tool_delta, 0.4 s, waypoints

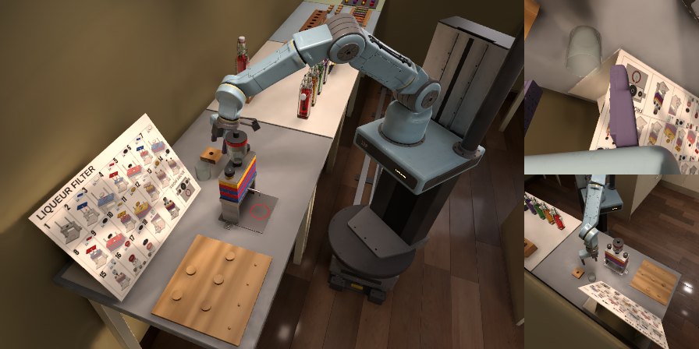R -111 706 855, -18 98 -11, 54 0 -84, 63. Base. Camera 1689, 1 69 72, 100 -1 0

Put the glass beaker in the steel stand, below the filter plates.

R500496538506498521500 B500500500
